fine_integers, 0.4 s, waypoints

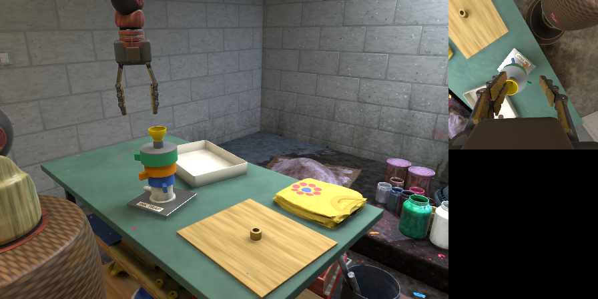R 452 16 332, 1 0 -100, -69 72 -1, 70. Camera -223 -665 539, 81 48 -34, 51 -86 -1
45201,1644,33197,-11741,29066,-61,7017

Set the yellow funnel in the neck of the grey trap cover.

44483,1648,33334,-11783,29160,-1,7018
